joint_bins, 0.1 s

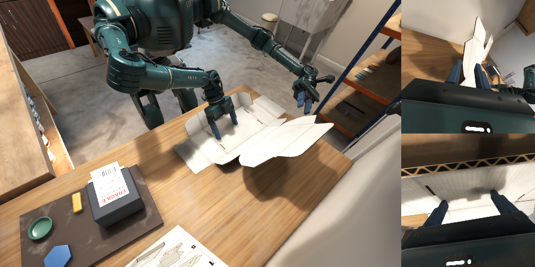R joints 97 22 -117 111 51 -66 99, 488 -48 18, 55 4 -83, -8 100 0, 99. L joints 57 38 -54 57 -31 53 -57, 652 177 122, 43 -90 -6, -73 -39 56, 31. Torso joints 374. Base. Camera 763 -486 610, -43 45 -78, 67 74 5

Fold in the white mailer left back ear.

128 128 128 128 128 128 128 231 131 129 124 127 120 130 123 63 128 128 128 128
